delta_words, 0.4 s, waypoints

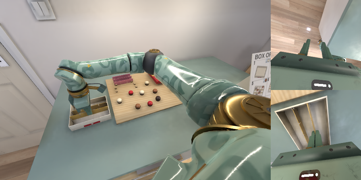R -211 396 295, -1 100 0, 36 0 -93, 1. L -443 340 60, 0 100 0, 94 -1 34, 38. Base. Head -46 42. Camera 1239, 0 67 75, 100 0 0

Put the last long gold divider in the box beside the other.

R left 1 down 10 close 1 B500500500 E501500
